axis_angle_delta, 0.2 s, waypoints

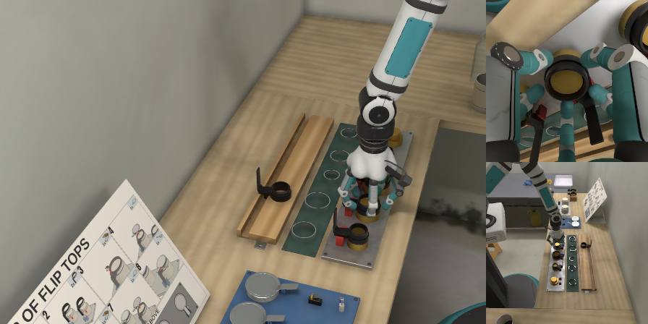R 478 -27 852, 0 -1 -100, 95 -32 0, 59, tips 0 -38 147, 36 -12 147, 22 30 146, -22 31 147, -35 -12 147. Camera 690 1138 1834, 4 -80 -60, -100 -2 -4

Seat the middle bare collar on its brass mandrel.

position: 0.1 -0.1 2.3; gripper: 5.8; thumb: 0.0 0.3 0.0; index: -0.2 0.1 0.0; middle: -0.1 -0.1 0.1; ring: 0.1 -0.2 0.0; little: 0.2 0.1 0.0
